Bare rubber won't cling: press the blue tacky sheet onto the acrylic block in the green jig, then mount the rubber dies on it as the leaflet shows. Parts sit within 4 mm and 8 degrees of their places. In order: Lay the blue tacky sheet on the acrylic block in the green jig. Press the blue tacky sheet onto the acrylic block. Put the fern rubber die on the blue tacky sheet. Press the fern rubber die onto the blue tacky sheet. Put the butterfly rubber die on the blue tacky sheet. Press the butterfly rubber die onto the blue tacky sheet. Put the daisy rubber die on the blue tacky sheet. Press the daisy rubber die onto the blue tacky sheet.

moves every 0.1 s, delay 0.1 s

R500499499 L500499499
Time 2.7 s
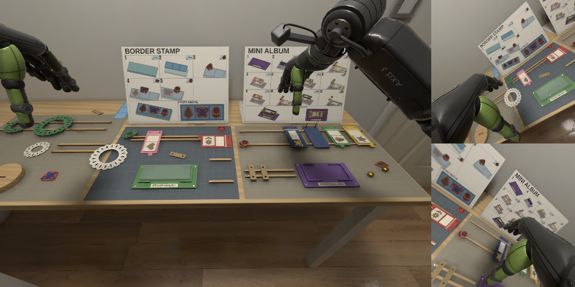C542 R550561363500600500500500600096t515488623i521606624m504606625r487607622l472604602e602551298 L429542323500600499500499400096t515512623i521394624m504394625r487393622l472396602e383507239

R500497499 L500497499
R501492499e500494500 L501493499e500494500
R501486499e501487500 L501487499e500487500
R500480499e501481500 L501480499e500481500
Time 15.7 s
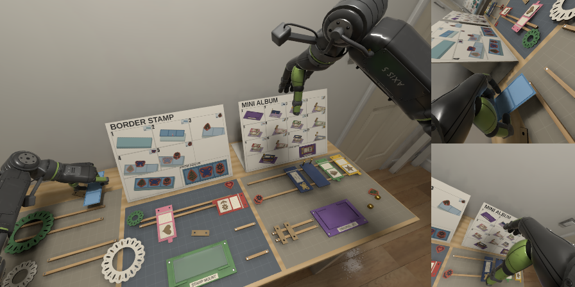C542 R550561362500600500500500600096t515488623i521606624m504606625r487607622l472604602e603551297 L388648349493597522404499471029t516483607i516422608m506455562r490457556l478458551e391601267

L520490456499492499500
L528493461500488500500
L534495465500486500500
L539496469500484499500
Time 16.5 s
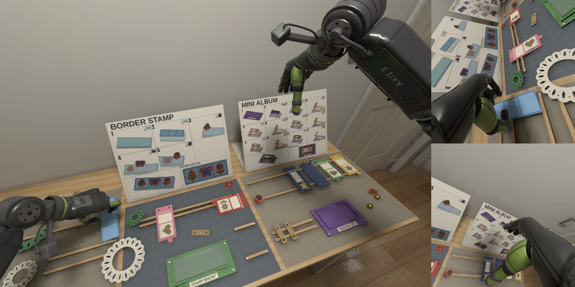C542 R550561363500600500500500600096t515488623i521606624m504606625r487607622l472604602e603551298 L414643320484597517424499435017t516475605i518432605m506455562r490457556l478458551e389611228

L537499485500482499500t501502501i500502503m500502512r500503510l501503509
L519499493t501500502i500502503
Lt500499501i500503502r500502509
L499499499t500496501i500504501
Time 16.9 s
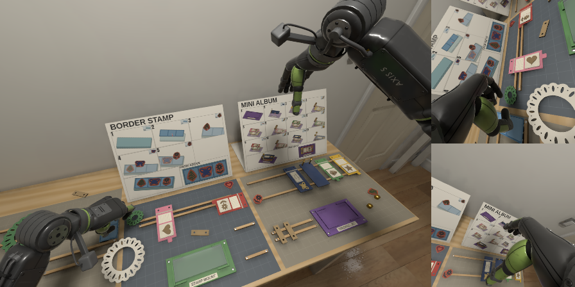C542 R549561363500600500500500600096t515488623i521606624m504606625r487607622l472604602e602551298 L426643315482597514439500421012t517473606i518435608m506457574r490460565l479462559e399619223

Lt500496500i500505500
Lt500496500i500505500
Lt500497500i501506500
Lt500507500i499489500
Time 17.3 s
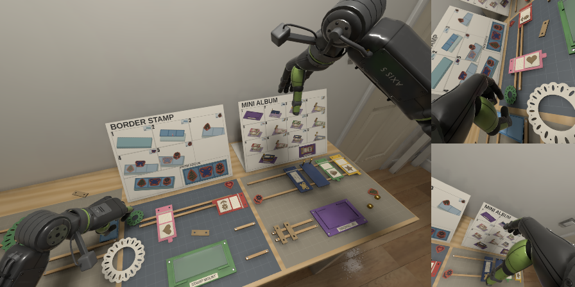C542 R550561363500600500500500600096t515488623i521606624m504606625r487607622l472604602e603551298 L426643315482597514438500421005t517469606i518440608m506457574r490460566l479461560e399619223

L500498499t498519506i497477506
Lt497519507
R500499499 Lt498514505i498487504
hold
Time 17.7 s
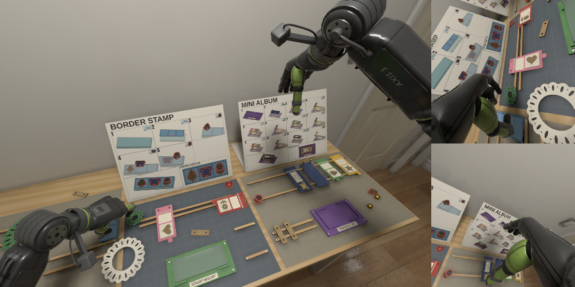C542 R550561363500600500500500600096t515488623i521606624m504606625r487607622l472604602e602551298 L426643315482597514438500421032t515486612i515419614m506457574r490460566l479461560e399619223

hold
Lt499500500
Lt500500501
hold
Lt501500500
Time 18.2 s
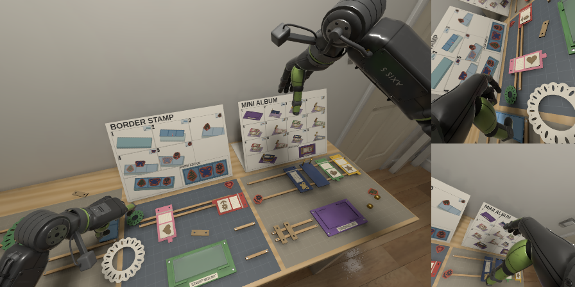C542 R549561363500600500500500600096t515488623i521606624m504606625r487607622l472604602e602551298 L426642315482597514438500421037t515489613i515418614m506457574r490460566l479461560e399619223

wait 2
L492502504497506499500
L483505510494512499500
L476506515491518499500
L475507515489523498500
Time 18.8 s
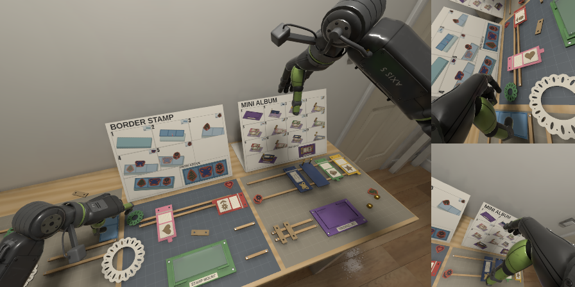C542 R549561363500600500500500600096t515488623i521606624m504606625r487607622l472604602e602551298 L421644318484598510430496429037t515489613i515418614m506457574r490460566l479461560e394616227

L475507515488525499500
L478508514489524500500
L482511511491519501500
L487513508493514501500
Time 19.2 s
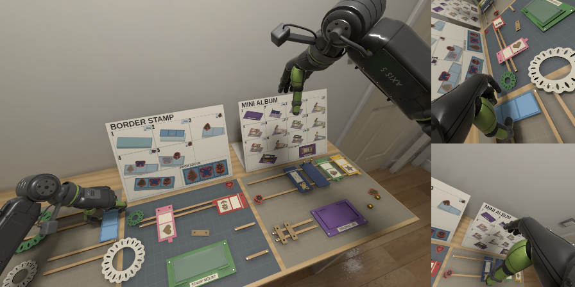C542 R550561363500600500500500600096t515488623i521606624m504606625r487607622l472604602e603551297 L412649324487599498410487459037t515489613i515418614m506457574r490460566l479461560e387608243

L494508504496508501500
hold
hold
hold
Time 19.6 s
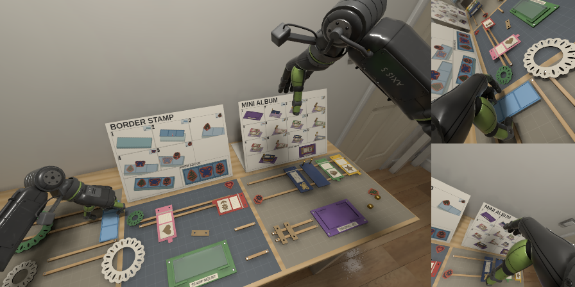C542 R550561363500600500500500600096t515488623i521606624m504606625r487607622l472604602e603551297 L409652325486599494406484469037t515489613i515418614m506457574r490460566l479461560e387606251

L500505500501500500500
L500511500
L501514500501500500500
L500513499
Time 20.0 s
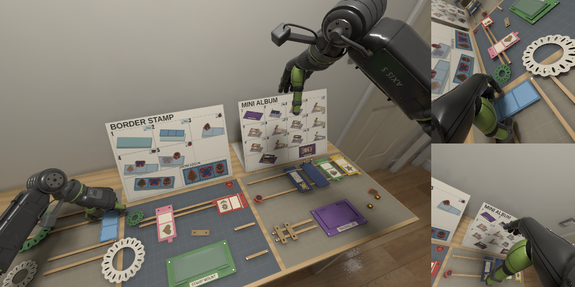C542 R550561363500600500500500600096t515488623i521606624m504606625r487607622l472604602e603551297 L409655326486599495406485469037t515489613i515418614m506457574r490460566l479461560e388607251

L500510499
L499507499t500496495i501505493
L499506499t501495494
L498505499i501505496
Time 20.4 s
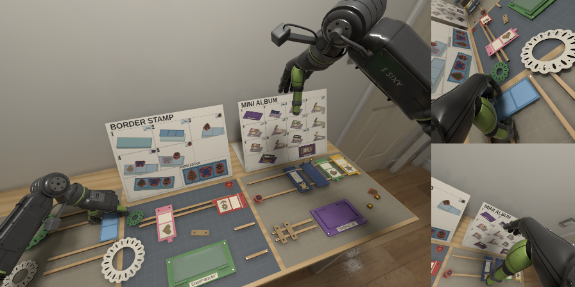C542 R549561363500600500500500600096t515488623i521606624m504606625r487607622l472604602e602551298 L408659326486599495406485469033t515487611i516421610m506457574r490460566l479461560e389608251

Lt501497497i501504499
L500500499t499500500i500501500
Lt499497500i500503500m500500499r500500499l500499499
Li500504499m500500497r500500497l500499498
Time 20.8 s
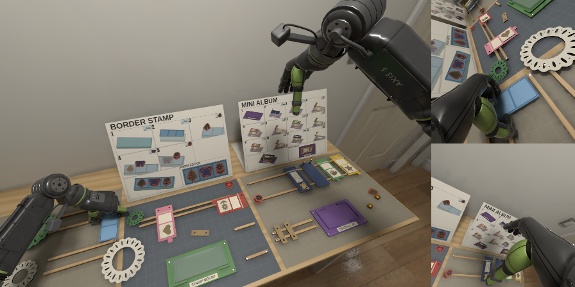C542 R549561363500600500499500600096t515488623i521606624m504606625r487607622l472604602e602551298 L408660326486599495406485469029t516484607i516423607m506457574r490460566l479461560e389609250

Lt500496499l501500497
Lm500500497r500500497l500500497
Lm500500497r500499498
Lt500497500r500499498
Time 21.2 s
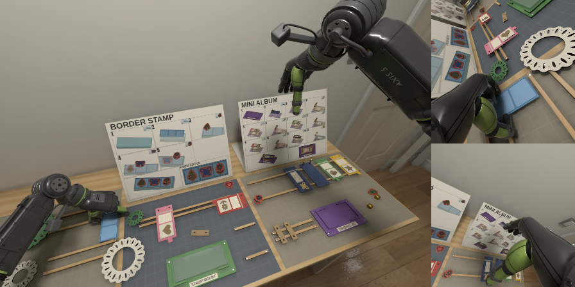C542 R550561363500600500500500600096t515488623i521606624m504606625r487607622l472604602e602551298 L408660326486599495406485469029t516483607i516423607m506456570r490460562l479461556e389609250

L500499499t500496500i500505499m500500498r500499498l500499499
L500497499
L500495499t501494499i501508499m500500497r500499498l501499498
L500491499t501493498i501508498r500499498
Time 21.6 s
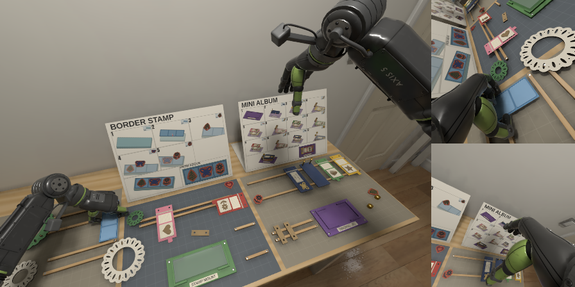C542 R550561363500600500500500600096t515488623i521606624m504606625r487607622l472604602e603551297 L408659326486599495406485469029t516484608i516423607m506456568r490459561l478460555e389609250

L500487498t500492498i501509498m500500497r500499497l500499498
L500485499
L501484499t500495499i501505499m500499499
L505482497500497500500
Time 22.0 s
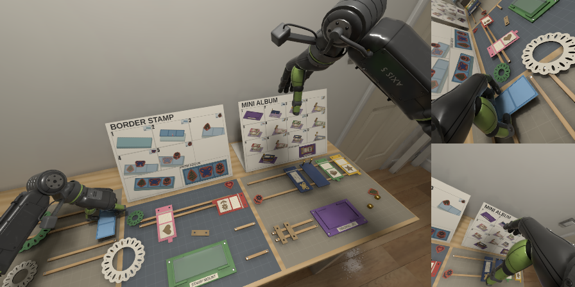C542 R550561363500600500500500600096t515488623i521606624m504606625r487607622l472604602e603551297 L408655326485599495406485469022t516480607i517428606m506456565r490458558l478459553e388607250

L510480495500494499500t500497499i500502500m500500501r500500501
L520481491500490499500t500499500i500503501m500501509r500502508l501502507e502505491
L521486491500491499500i500504501
L513493494t501497500i500504501m500500507
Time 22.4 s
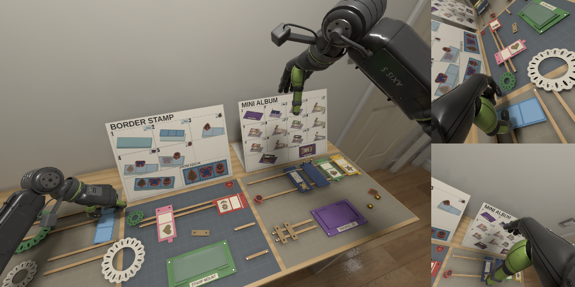C542 R550561363500600500500500600096t515488623i521606624m504606625r487607622l472604602e603551297 L414647323487599494410486460017t516476606i517432607m506457570r490459562l479460556e387607248

L504497498500499500500t501496500i501504500
Lt501496500i501505500
Lt500497500i500505500
Lt500497500i500504500
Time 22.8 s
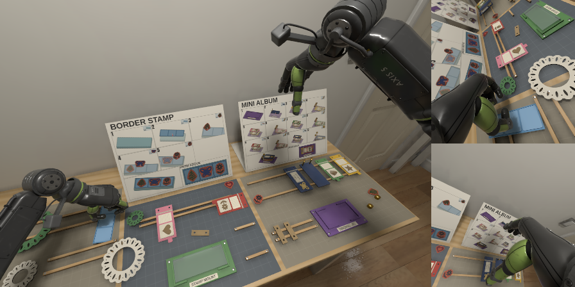C542 R550561363500600500500500600096t515488623i521606624m504606625r487607622l472604602e603551297 L416646323487599494411486458010t517472606i518437608m506457574r490460566l479461560e387608247

Lt500501500i499497500
Lt498513503i497481503
L501498499t497517507i498480506
Lt497515506i498484505
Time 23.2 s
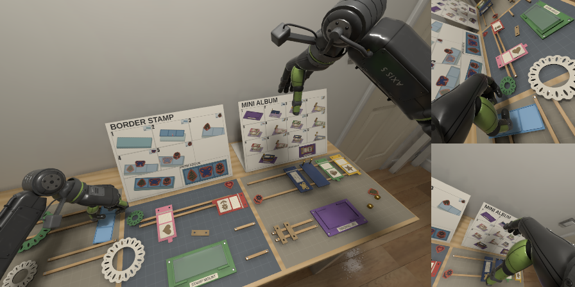C542 R549561363500600500500500600096t515488623i521606624m504606625r487607622l472604602e603551298 L416646323487599494411486458020t516478608i516428610m506457574r490460566l479461560e387608247

L500498499i499494503
Lt500503501
Lt500501501
L500499499t501500500
L493504499502502496500
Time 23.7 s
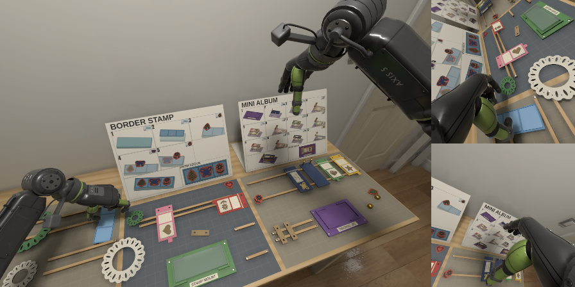C542 R550561363500600500500500600096t515488623i521606624m504606625r487607622l472604602e603551297 L416646323487599494411486458037t515489613i515418614m506457574r490460566l479461560e387608247

L484509499504506491500
L479515499505507489500
L479519499505507489500
L485519499504505492500
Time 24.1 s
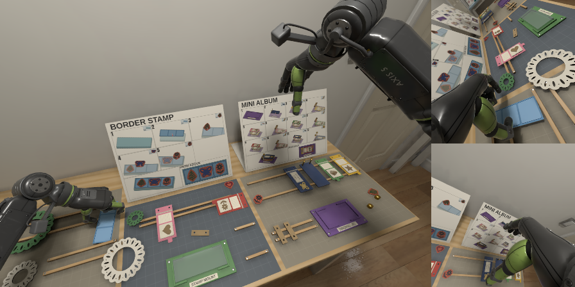C542 R550561363500600500500500600096t515488623i521606624m504606625r487607622l472604602e603551298 L409651323500600499407499464037t515489613i515418614m506457574r490460566l479461560e388609244

L493517499
L500511500
L505503501
L507499501
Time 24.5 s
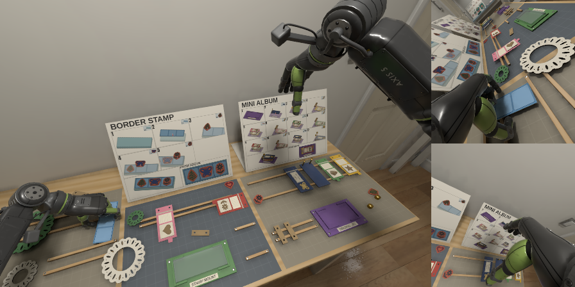C542 R550561363500600500500500600096t515488623i521606624m504606625r487607622l472604602e603551297 L407657323505600502406505467037t515489613i515418614m506457574r490460566l479461560e389610244

L508500501500500500500
L508500502
L508500502
L507500501
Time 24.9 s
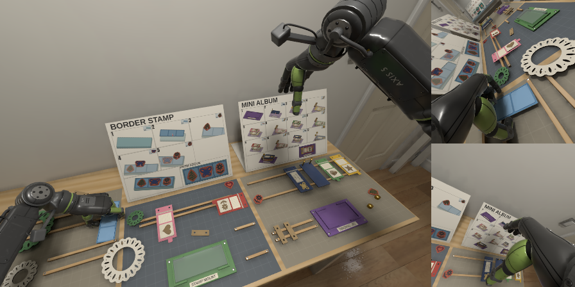C542 R550561363500600500500500600096t515488623i521606624m504606625r487607622l472604602e603551298 L410658324505600502406505468037t515489613i515418614m506457574r490460566l479461560e390611245

L505501500
L503500500
hold
L499499499499500502500
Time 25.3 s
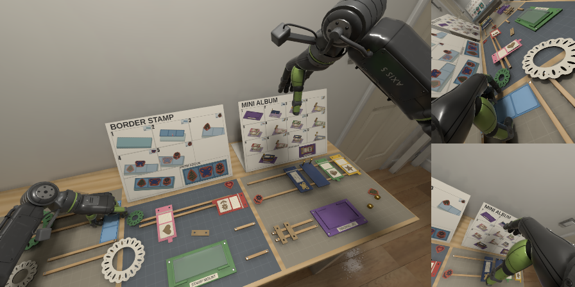C542 R550561363500600500500500600096t515488623i521606624m504606625r487607622l472604602e603551297 L412658325505600502406505467037t515489613i515418614m506457574r490460566l479461560e391611246

L497498499499500505500
L498498499499500504500
hold
L500498499500500501500
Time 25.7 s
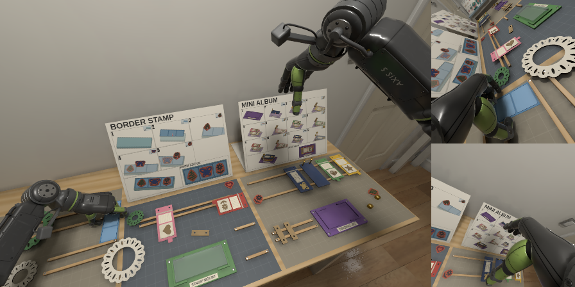C542 R550561363500600500500500600096t515488623i521606624m504606625r487607622l472604602e603551297 L411658324500600500405500467037t515489613i515418614m506457574r490460566l479461560e390611246

hold
hold
L499500499500503500500
L498500499500507500500
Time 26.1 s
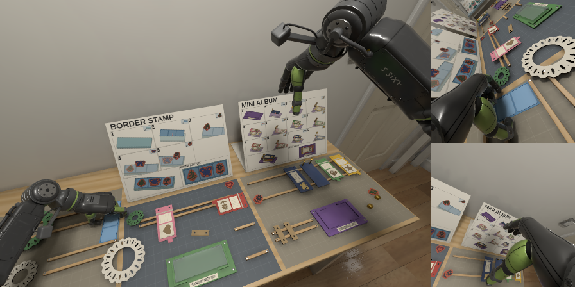C542 R550561363500600500500500600096t515488623i521606624m504606625r487607622l472604602e603551297 L410658325500600500405500467037t515489613i515418614m506457574r490460566l479461560e390610246

L498502500500507500500
L499504500
L500504499
L501506499t500498498i501503496
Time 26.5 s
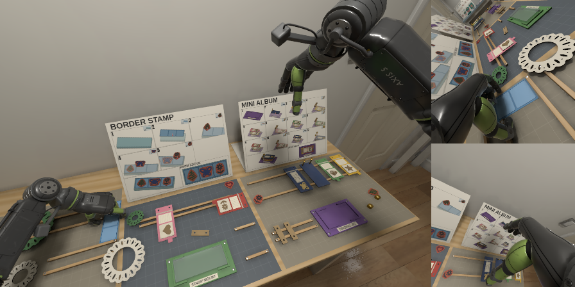C542 R550561363500600500500500600096t515488623i521606624m504606625r487607622l472604602e603551297 L409659325500600500403500475036t516489613i515418614m506457574r490460566l479461560e390610249

L501507499t500495494i501505494
hold
Lt501496496i501504497
Lt501496499i501504499
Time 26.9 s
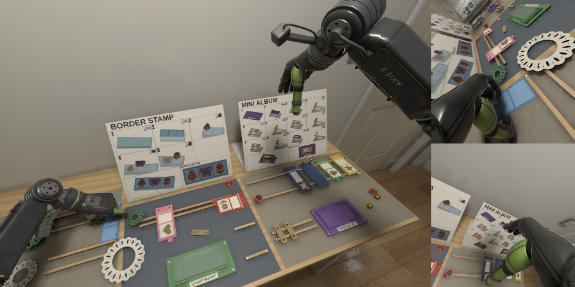C542 R550561363500600500500500600096t515488623i521606624m504606625r487607622l472604602e603551298 L409661325499600500403499475030t516484607i516422608m506457574r490460566l479461560e390610249

L500501498t500499500i500501500
Lt500496499i500504499m500500499r500500499l500500499
Lt500493499i501507498m500500497r500500497l500500497
Lt500492499i501509498
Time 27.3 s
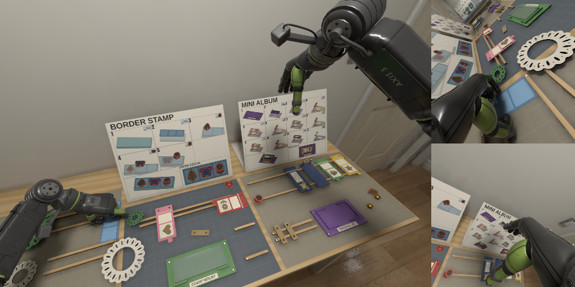C542 R549561363500600500500500600096t515488623i521606624m504606625r487607622l472604602e602551298 L409661325500600500403500475029t516483607i516422608m506456574r490460566l479461560e390610249

Lm500500497r500500497
Lt500492498m500500497r500500497l501499497
Lm500500497
L501500499t500493498i501508498m500500497r500500497
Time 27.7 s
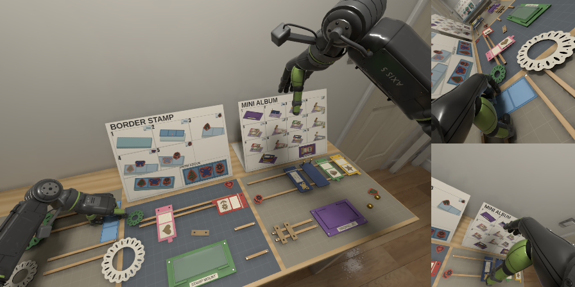C542 R550561363500600500500500600096t515488623i521606624m504606625r487607622l472604602e602551298 L409661325500600500403500475029t516483607i516422608m506456570r490460562l479461556e390610249

L501499499t500494499m500500497r500500497l500500498
L501497499t500495499i501507499m500500497l500500498
L501495498m500500497r500499498l500500498
L500492499i501506499m500500497l500499498
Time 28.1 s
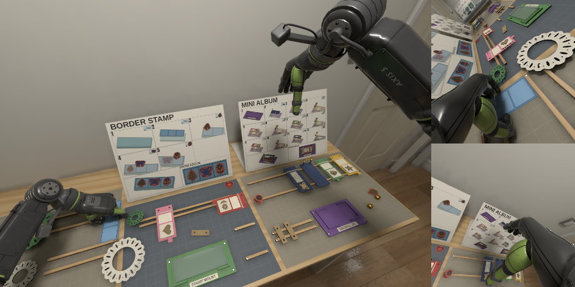C542 R550561363500600500500500600096t515488623i521606624m504606625r487607622l472604602e603551297 L410660325500600500403500475028t516483607i516422608m506456566r491460559l479460553e390610249

L500490499m500499498r499499499
L501492499t500496499r499499499
L501496499r499499499
Lr500498499
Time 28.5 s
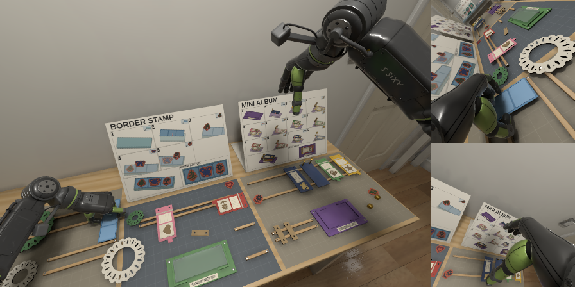C542 R549561363500600500500500600096t515488623i521606624m504606625r487607622l472604602e603551297 L410658325500600500403500475029t516483607i516422608m506456563r490459557l479459552e389609248

Lr500499500
hold
L503493498500498500500
L507485496500495500500
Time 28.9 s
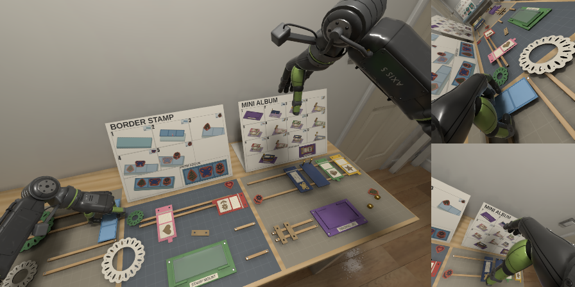C542 R550561363500600500500500600096t515488623i521606624m504606625r487607622l472604602e603551297 L410657325500600500403500475029t516483607i516422608m506455563r490457557l479459551e389609249

L515481493500492500500
L524482489500488500500
L532486486500484500500
L538489484500481500500
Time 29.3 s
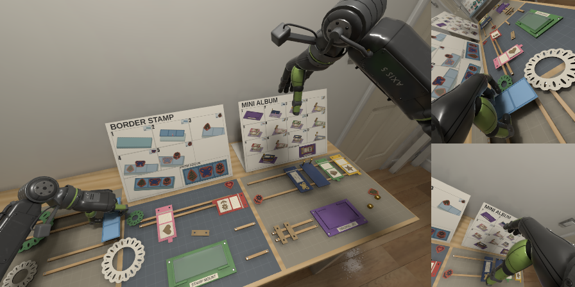C542 R550561363500600500500500600096t515488623i521606624m504606625r487607622l472604602e603551297 L416651322500600500407500464029t516483607i516422608m506455563r490458557l479459551e388610243

L539493484500479500500e514515477
L538495485500478500500
L536497485500478499500
L535498485500478499500
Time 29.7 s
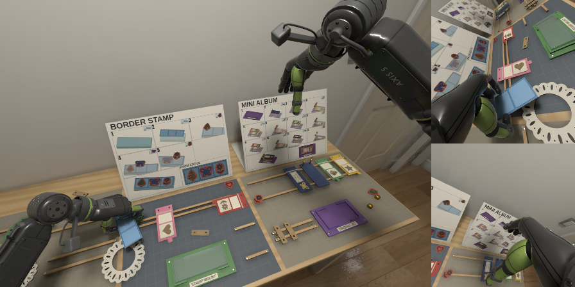C542 R550561363500600500500500600096t515488623i521606624m504606625r487607622l472604602e602551298 L433647315499600500424499435029t516483607i516422608m506455563r490458557l479459551e395617231

L534499486500478500500
L534499486500478500500e536522486
L533500486500478500500
L533500486500478500500
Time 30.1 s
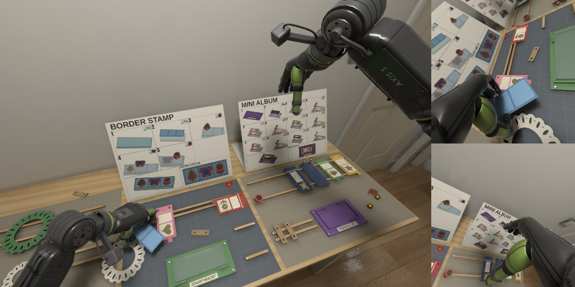C542 R550561363500600500500500600096t515488623i521606624m504606625r487607622l472604602e602551298 L446647310500600500446500416029t516483607i516422608m506455563r490458557l479459551e405623226

L533500487500478500500
L533500486500478500500
L534500486500478501500e546510489
L535500485500477501500e536506494
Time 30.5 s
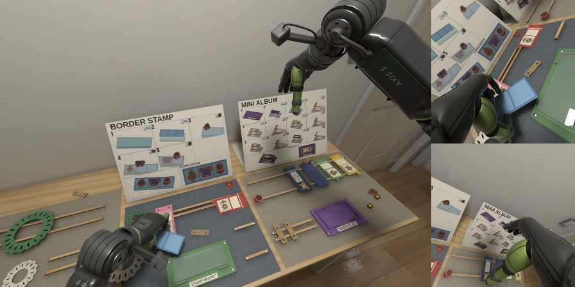C542 R549561363500600500500500600096t515488623i521606624m504606625r487607622l472604602e602551298 L462648304501600500480500402029t516483607i516422608m506455563r490458557l479459551e429631218

L537501485500478501500e529504498
L538503484500479500500e527503502
L536504485500481500500e523503506
L534506486501483500500e523502505
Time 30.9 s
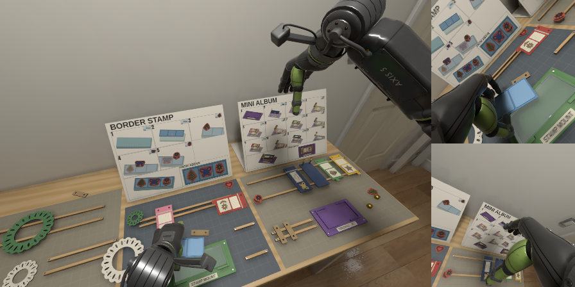C542 R549561363500600500500500600096t515488623i521606624m504606625r487607622l472604602e602551298 L476648298500600500509500400029t516483607i516422608m506455563r490458557l479459551e438633218

L527509489501487500500e522500499
L519512491500492500500
L509509495499496500500
L502503498
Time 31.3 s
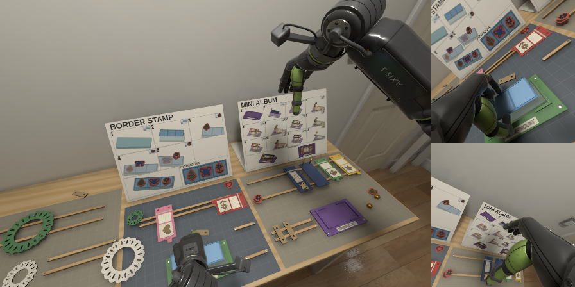C542 R549561363499600500500500600096t515488623i521606624m504606625r487607622l472604602e602551298 L488652293500600500528501404029t516483607i516422608m506455563r490458557l479459551e447633217

hold
hold
hold
hold
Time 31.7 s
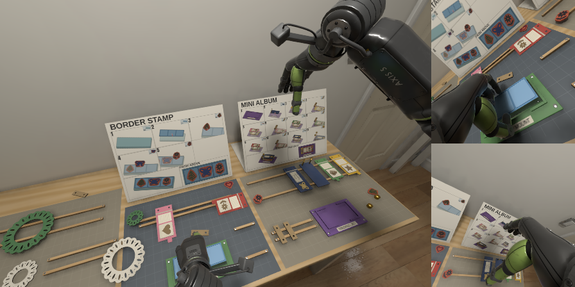C542 R549561363499600500500500600096t515488623i521606624m504606625r487607622l472604602e602551298 L489653293500600500529500404029t516483607i516422608m506455563r490458557l479459551e448633217

hold
L498500499
hold
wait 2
L500504498501499500500
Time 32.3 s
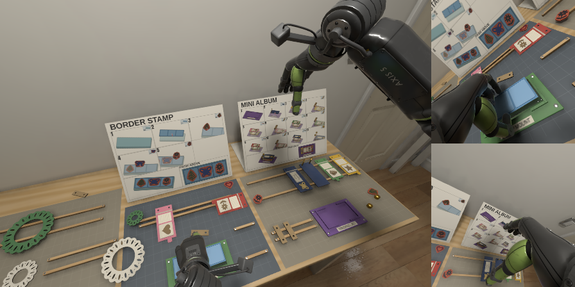C542 R549561363499600500500500600096t515488623i521606624m504606625r487607622l472604602e602551298 L488653293500600500529500404029t516483607i516422608m506455563r490458557l479459551e447633217

L500508497t500497499i501504499m500500501
L500506497t500499500i500501500m500500501
L499500498t500501500i500499502m500500499
Lt499504502i499497505m500500499
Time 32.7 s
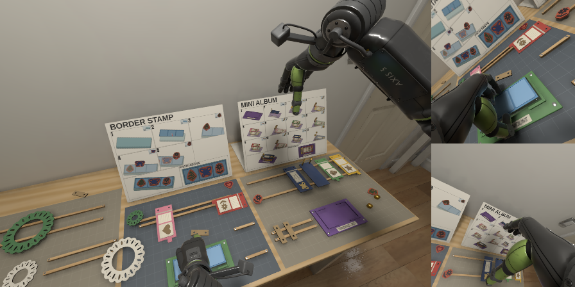C542 R549561363499600500500500600096t515488623i521606624m504606625r487607622l472604602e602551298 L489655293500600501530501405029t516483607i516422608m506455564r490458557l479459551e447633216

L499497499
L499494499
L500491497t501497498i501504495m500501511r500502509l500502508
L501493491
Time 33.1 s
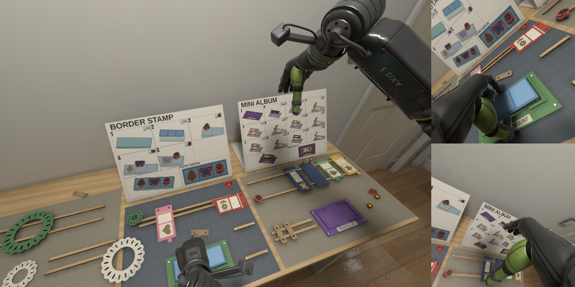C542 R549561363499600500500500600096t515488623i521606624m504606625r487607622l472604602e602551298 L489654292500600500530501405034t515487609i515419613m506455563r490458557l479459552e447633216

L503497485e497498492
L503503483t500498499i500500499e490499496
L501508487i500501500e485501502
L500510493e488501503
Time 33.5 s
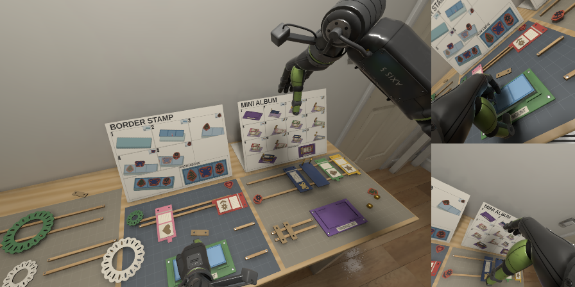C542 R549561363499600500500500600096t515488623i521606624m504606625r487607622l472604602e602551298 L490654287500600501530501405027t517482606i517423608m506456574r490460566l478461559e444632214

L500508497
L500505498499500500500
hold
L500504498
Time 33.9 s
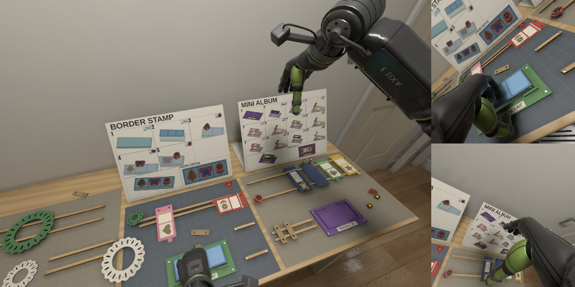C542 R549561363500600500500500600096t515488623i521606624m504606625r487607622l472604602e602551298 L490656286500600502531501405026t516482606i516424606m506456574r490460566l478461559e443632215

hold
Li500499503
Ri499500500m500493500r500499500
Ri497500500m500467494r500480501l501492504 Li499499503
Ri495500500m501444473r501448487l503463506 Li499499503
Ri495500500m502448456r502437457l507439486 Li499499503
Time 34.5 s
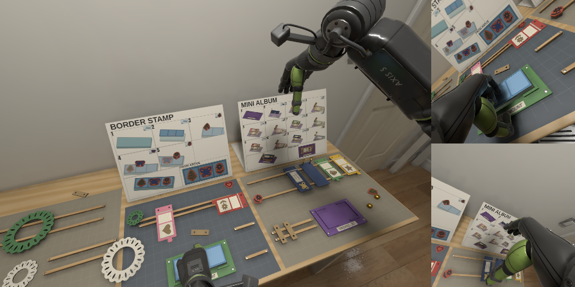C542 R549561363499600500500500600093t515488623i519606624m504585623r487595623l472600605e602551298 L490656287500600502531502405026t516482606i516424606m506456574r490460566l478461559e443632215

Rm501471460r502456447l507445457 Li499499504
Rm501491478r502484459l505472452
Rm501498493r501498486l501496471 Li499498504
Rm501499494r500500498l500501491
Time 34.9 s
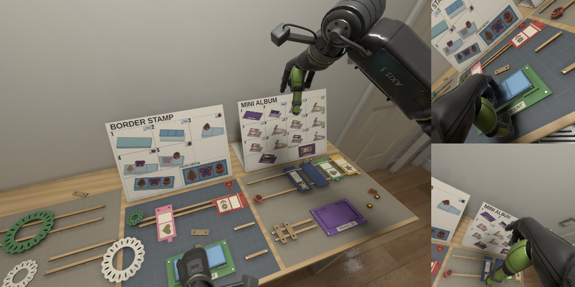C542 R549561363499600500500500600072t515488623i515605624m506544580r490540570l479538565e602551298 L490655287500600502531502405026t516482606i516425607m506456574r490460566l478461559e443632215

Rt500502501i500496501m500500495r500501497l500500497
R508505499500502500500t500512502i500483499 L499502498
R520514498500504500500i500483498l500500499 L499497498
R535523497500508500500t500513501i500486493r500500499 L495486502
